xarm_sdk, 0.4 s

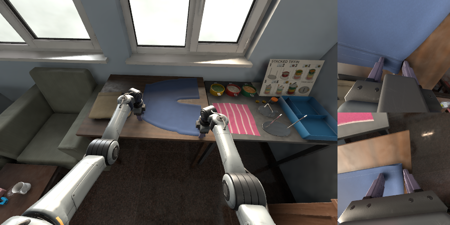R 667 -56 794, 1 0 -100, -97 -26 -1, 52. L 667 377 795, 1 1 -100, -97 -26 -1, 52. Base. Head 18 52. Camera 232 23 1505, 59 19 -79, 31 -95 0
right.set_servo_cartesian([666.6, -55.6, 794.2, -179.5, 0.0, -74.9])
right.set_gripper_position(473)
left.set_servo_cartesian([666.8, 377.3, 795.1, -179.6, 0.3, -74.8])
left.set_gripper_position(470)
base.move(0.0, 0.0, 0.0)
head.move(18.0, 52.1)

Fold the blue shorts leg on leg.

right.set_servo_cartesian([664.3, -56.5, 790.1, -180.0, 0.0, -74.9])
right.set_gripper_position(423)
left.set_servo_cartesian([663.5, 377.1, 789.9, -180.4, 0.2, -74.8])
left.set_gripper_position(419)
base.move(-0.1, 0.1, 0.0)
head.move(18.0, 52.0)
